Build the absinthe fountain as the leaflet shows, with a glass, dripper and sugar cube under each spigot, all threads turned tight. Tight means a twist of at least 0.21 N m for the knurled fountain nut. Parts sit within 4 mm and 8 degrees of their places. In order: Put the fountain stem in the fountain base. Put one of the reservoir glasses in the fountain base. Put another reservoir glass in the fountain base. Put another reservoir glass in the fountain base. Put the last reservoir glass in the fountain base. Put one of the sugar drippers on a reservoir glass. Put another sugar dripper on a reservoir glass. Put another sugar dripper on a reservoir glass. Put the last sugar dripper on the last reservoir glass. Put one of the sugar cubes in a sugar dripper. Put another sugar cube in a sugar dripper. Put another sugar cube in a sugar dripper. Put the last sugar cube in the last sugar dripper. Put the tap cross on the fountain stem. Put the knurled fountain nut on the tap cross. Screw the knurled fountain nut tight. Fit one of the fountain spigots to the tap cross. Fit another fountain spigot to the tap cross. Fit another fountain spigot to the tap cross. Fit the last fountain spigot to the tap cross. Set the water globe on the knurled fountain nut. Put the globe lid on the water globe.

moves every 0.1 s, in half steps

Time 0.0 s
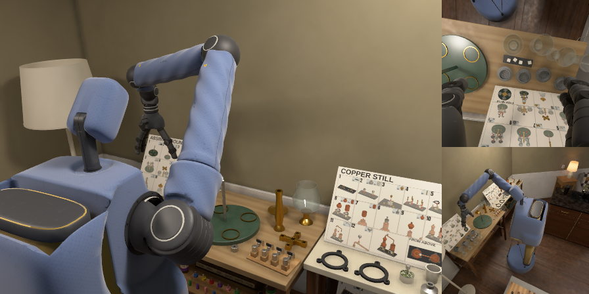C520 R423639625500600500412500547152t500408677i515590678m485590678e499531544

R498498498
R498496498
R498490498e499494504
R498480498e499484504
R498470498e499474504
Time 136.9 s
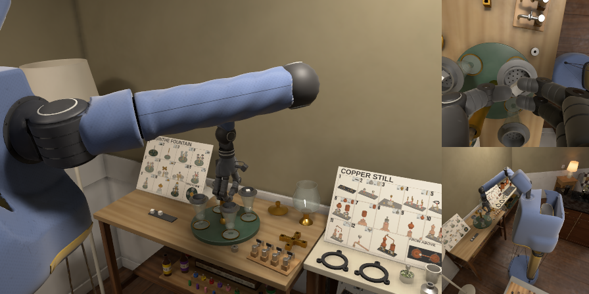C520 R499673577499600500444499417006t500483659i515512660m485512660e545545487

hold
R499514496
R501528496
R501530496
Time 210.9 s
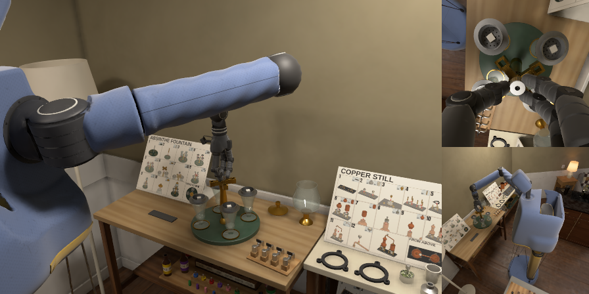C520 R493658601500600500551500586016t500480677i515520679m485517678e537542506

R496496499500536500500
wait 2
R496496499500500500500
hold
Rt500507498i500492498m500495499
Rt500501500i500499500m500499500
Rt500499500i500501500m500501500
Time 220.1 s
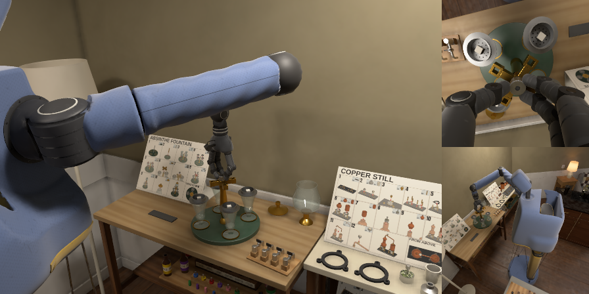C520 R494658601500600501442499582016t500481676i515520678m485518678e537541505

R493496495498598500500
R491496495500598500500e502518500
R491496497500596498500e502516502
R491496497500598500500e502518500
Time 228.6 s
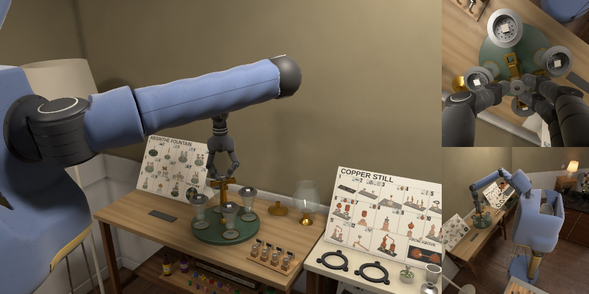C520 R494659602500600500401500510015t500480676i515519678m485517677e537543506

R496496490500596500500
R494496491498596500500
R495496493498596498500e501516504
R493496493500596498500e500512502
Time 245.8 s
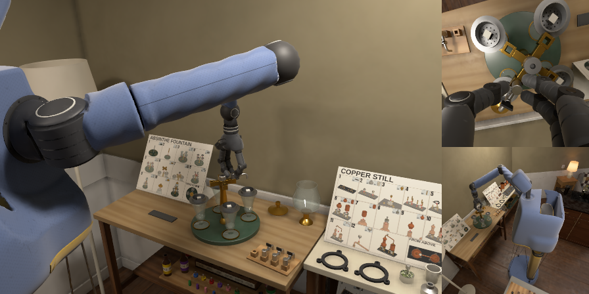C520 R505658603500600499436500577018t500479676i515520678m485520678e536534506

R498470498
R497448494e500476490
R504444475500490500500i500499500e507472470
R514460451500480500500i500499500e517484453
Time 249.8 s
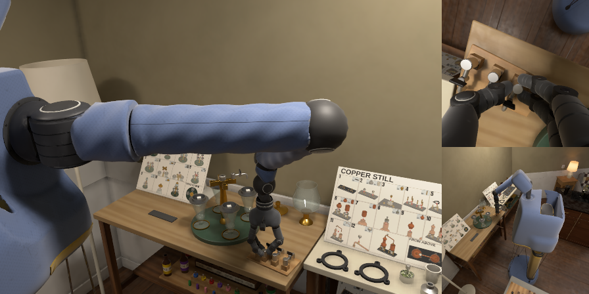C520 R530706537500600500404500527005t500485676i515512678m485514678e550561447

Ri500491496
hold
R498494498m500489496
R498474498t500512495i500492497
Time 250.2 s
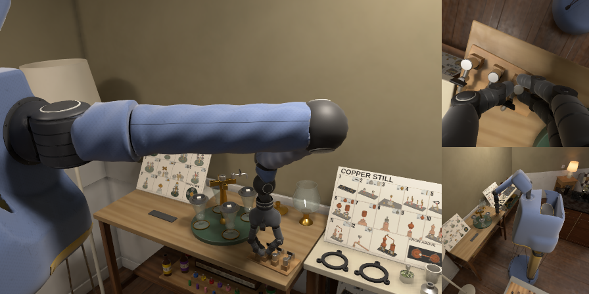C520 R530705537500600500404500527003t500487676i515511677m485514678e550561447

R496452499
R492436501500496500500
R486426510500488500500t500513494m500488495
R474412527500482500500i500492497e499474508
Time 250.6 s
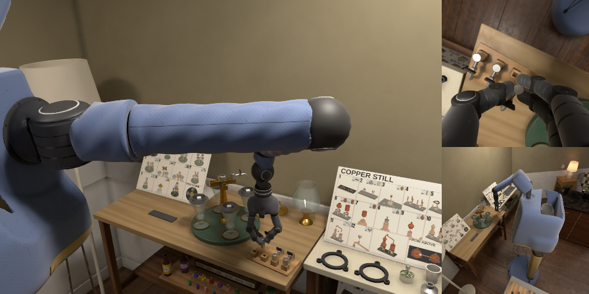C520 R529692538500600501402500522002t500487676i515511677m485514678e550558442

R460400541498478500500e501466528
R448396553498476500500e500462547
R441398560498476500500e498464559
R438398567500476500500e495460568
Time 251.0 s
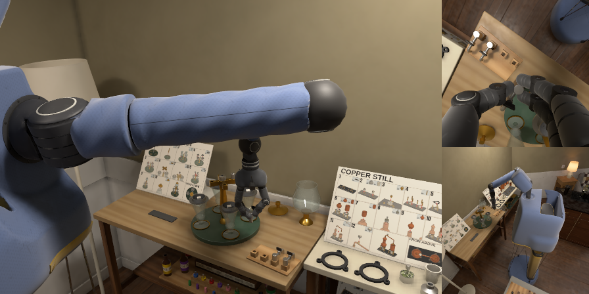C520 R520673548500600501400500507002t500487676i515510677m485514678e550550450

R436404567500476500500
R437408573498474500500
R438414579498474500500
R442424589500474500500e477454597
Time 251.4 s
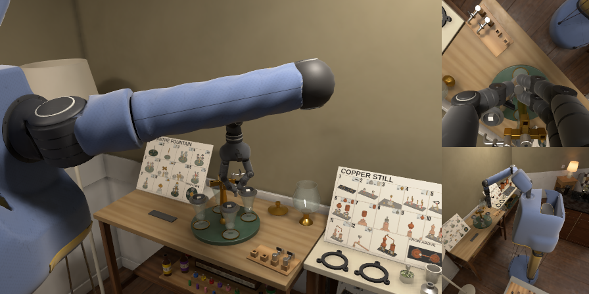C520 R506652566500600500401500486002t500487676i515510677m485514678e548541467

R445434598500470500500
R453448607500470500500
R459466610500470500500e458448612
R466484615500468500500e452448613
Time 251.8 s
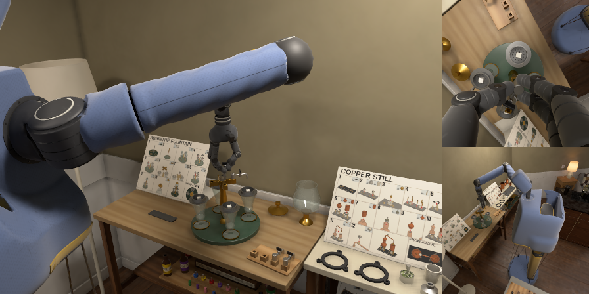C520 R497643590500600500407500464002t500487676i515510677m485514678e541531491

R473492618500468500500e451470609
R478506601502472500500e458500592
R482514586502474500500e464504575
R488522553502482500500
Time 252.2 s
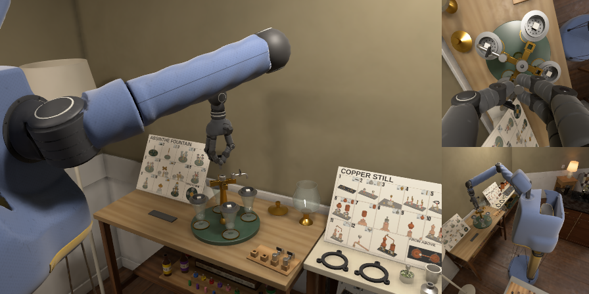C520 R493645611500600499416499446002t500487676i515510677m485514678e531526512

R493526530504488499500
R495518509504494499500
hold
hold
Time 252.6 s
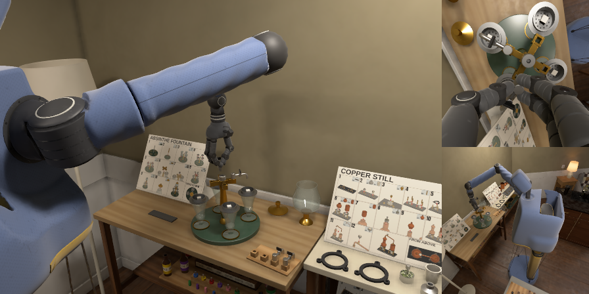C520 R492649613500600500418500442002t500487676i515510677m485514678e530528516

hold
R496508499500490498500
R495518497500484498500
R495520497500488500500
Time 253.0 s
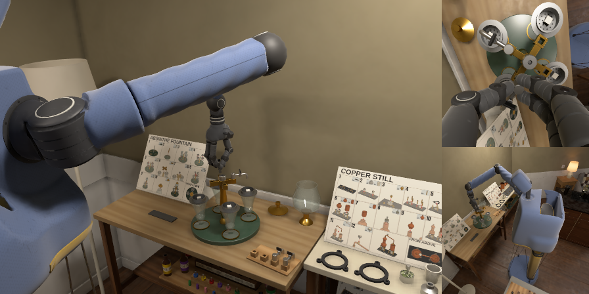C520 R492651613500600500423500437002t500487676i515510677m485514678e529529517

R497516496
R497514496
R497510496
R496504499
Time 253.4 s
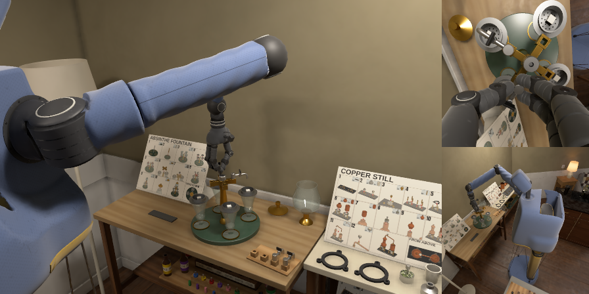C520 R492655613500600500423500436002t500487676i515510677m485514678e530531517

hold
hold
Rt500512495i500493497m500487495
R498498498
R498510498
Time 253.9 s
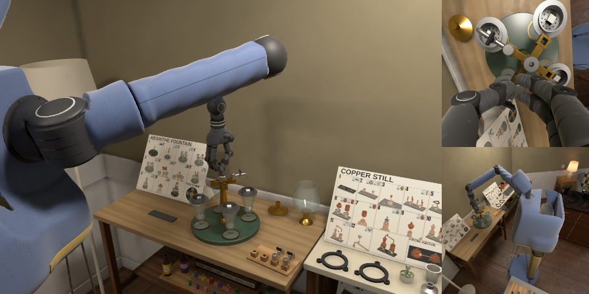C520 R492655613500600500423500436002t500487676i515510677m485514678e530531517

R498520498
R496514499
R496502499
hold
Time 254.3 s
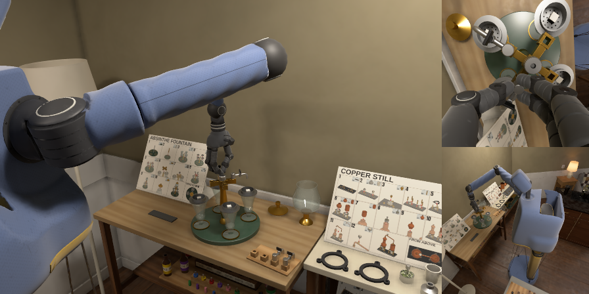C520 R492658613500600500423500436002t500487676i515510677m485513678e530533518

hold
Rt500506498i500497499m500493498
Rt500501500i500499500m500499500
Rt500499500i500502500m500502500
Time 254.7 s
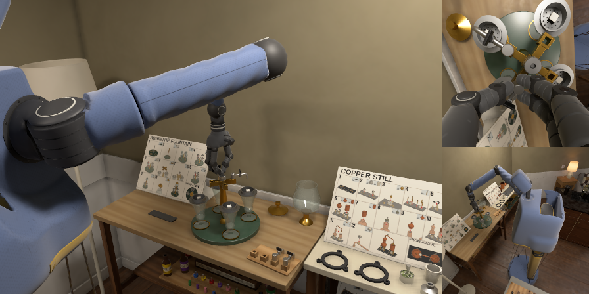C520 R492658613500600500423500436003t500487676i515510677m485514678e530533518

Rt500497500i500503500m500503500
Rt500496500i500504500m500504500
Rt500495500i500507501m500505500
Rt500495500i500508501m500505500
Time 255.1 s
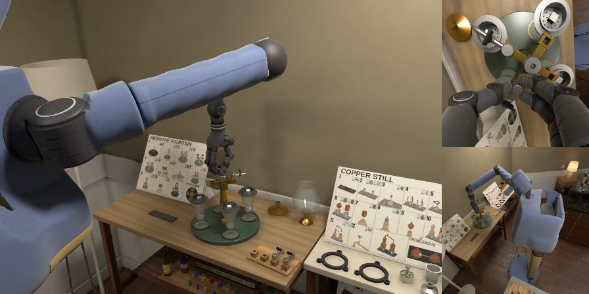C520 R492658613500600500423500436011t500482677i515514677m485518678e530533518

Ri500506501m500502500
Ri500503500
hold
R498482498
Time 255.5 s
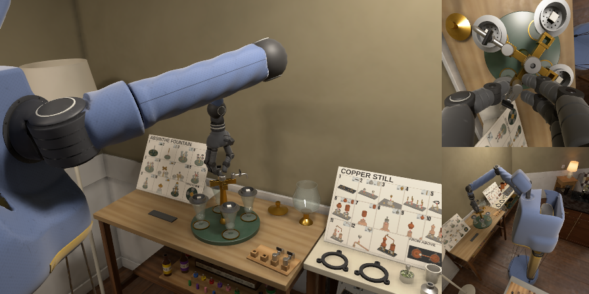C520 R492658613500600500423500436018t500479677i515520678m485520678e530533518

R498458498
R502442488500504500500e503472483
R513440467500514498500
R531460440500524498500
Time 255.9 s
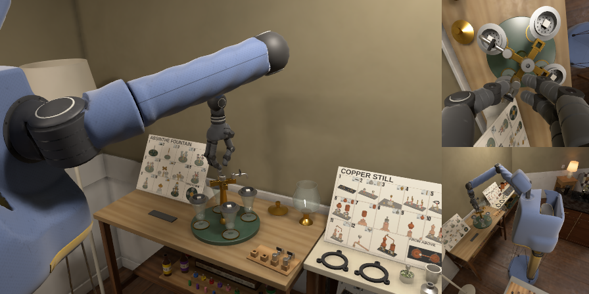C520 R494648610501600500420501440018t500479677i515520678m485520678e531527513

R546494411500530500500
R558520395498532502500
R559530393498532502500e545532401
R557536393500530500500e538530400
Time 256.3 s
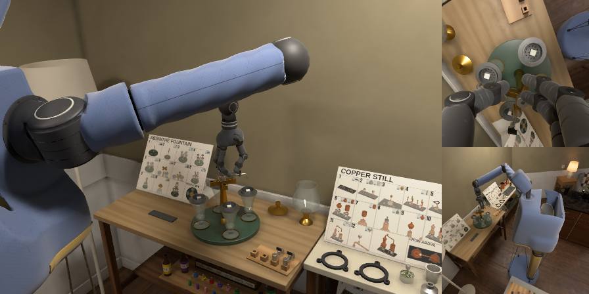C520 R505651589500600500409500459018t500479677i515520678m485520678e541532492

R554540396500528498500e536534397
R552542398500528500500e530540398
R554544396498528500500e526540396
R556546396498528500500e521544395
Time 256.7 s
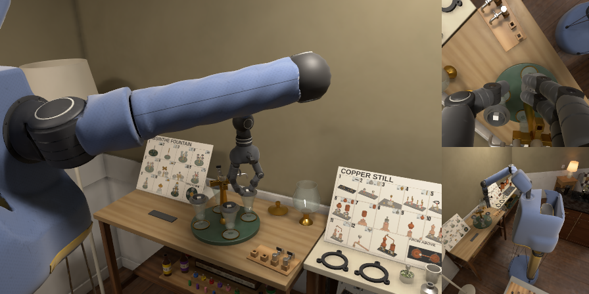C520 R518661567500600500402500480018t500479677i515520678m485520678e548539469

R554548398500528500500e515544396
R552556398500528500500e511540395
R551560402500528498500
R548564411500530498500
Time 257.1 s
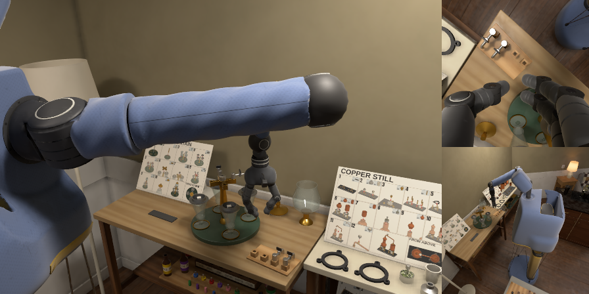C520 R530673546500600500400500500018t500479677i515520678m485520678e550548446

R545574416500532500500
R535574431500528500500
R522572452500524500500
R512562474500518498500
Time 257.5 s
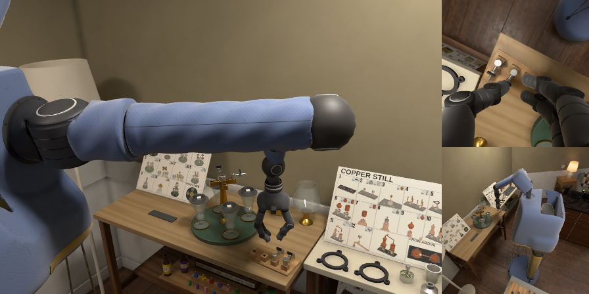C520 R538687532500600500402500519018t500479677i515520678m485520678e550555434

R504550487500510498500
R499532494
R498512498502502500500
hold
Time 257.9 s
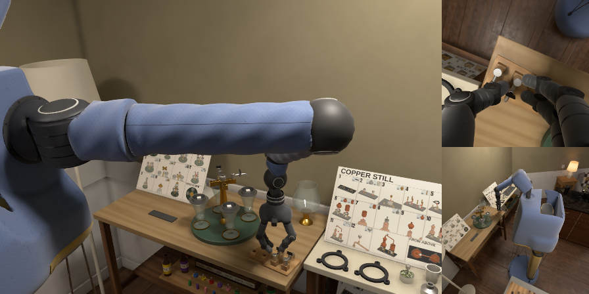C520 R539697529500600499403500526018t500479677i515520678m485520678e550557435

hold
hold
hold
hold
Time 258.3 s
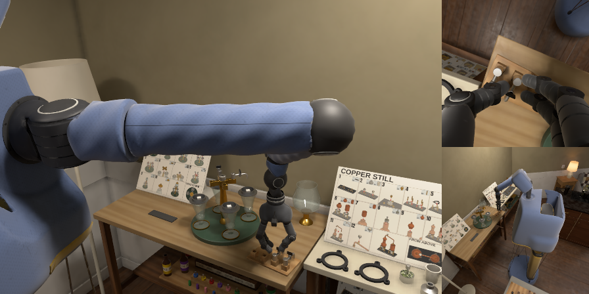C520 R539697529500600500404500527018t500479677i515520678m485520678e550557435

hold
R498496500
hold
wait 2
R498518498t500502500i500499500m500498500
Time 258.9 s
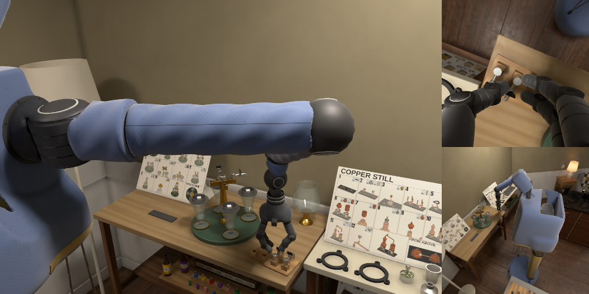C520 R539698530500600500404500527018t500479677i515520678m485520678e550557435

R498538498t500505498i500497499m500496499
R498542498t500502500i500499500m500499500
R498530498t500499500e498528502
R497514496t500498501e499524494
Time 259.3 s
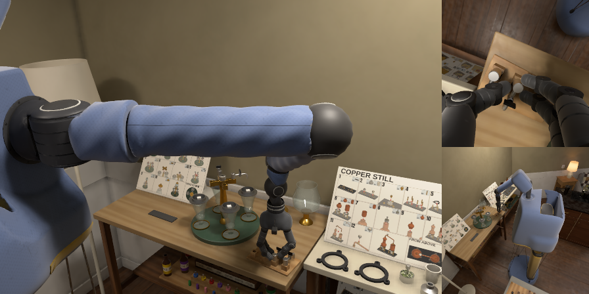C520 R539706530500600500404500527015t500481676i515519678m485518678e550561438

Re499510496
hold
hold
Rt500504500i500496500m500496500
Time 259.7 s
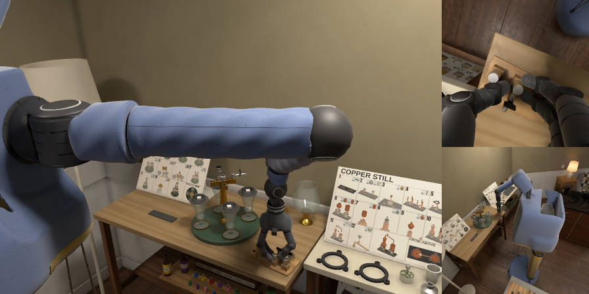C520 R539706529500600500404500527016t500480677i515519678m485518678e550562437

Rt500505500m500495500
R498496500t500505500i500496500
R498496500t500505500i500495500m500495500
Rt500501500m500500499
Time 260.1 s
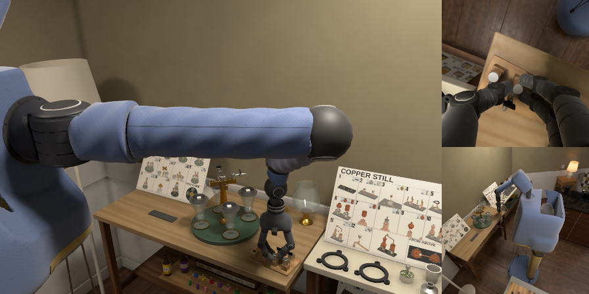C520 R539706530500600500404500527007t500485677i515514678m485514679e550562438

Ri500499500m500499500
Rt500506497i500497498m500495498
Rt500512495i500493497m500491497
Rt500511496
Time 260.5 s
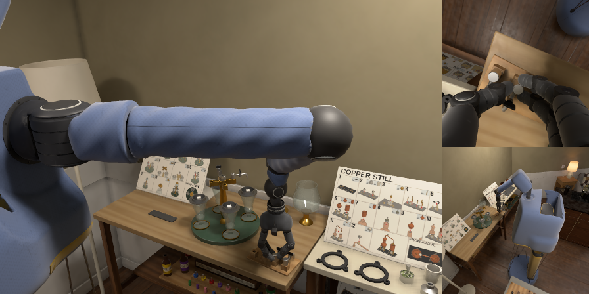C520 R539706530500600500404500527004t500487676i515514678m485513678e550562438

Rt500510496
R498492498i500493497m500491497
R498474498i500492497
R496454501500498498500
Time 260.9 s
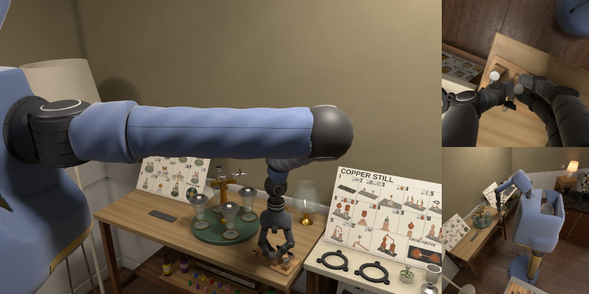C520 R539703530500600500404500526004t500487676i515513678m485513678e550561436

R489442506500486498500t500510496
R476436512498472500500t500511495i500491496m500491496
R458422527498456500500t500512495i500490496m500490496
R440412540500442500500t500513494m500489495
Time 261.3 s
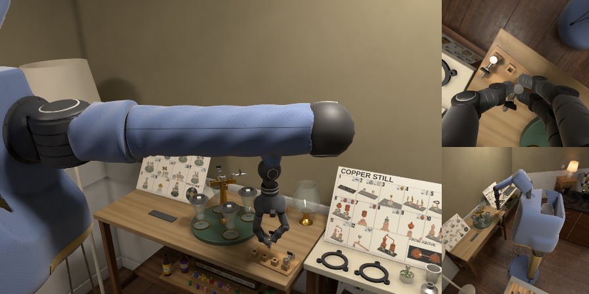C520 R535691533500600500400500507003t500487676i515513677m485512678e550559435

R429408548500436500500m500490496
R425408551498434500500e503468552
R424408553498432500500e501462565
R424412557498432500500
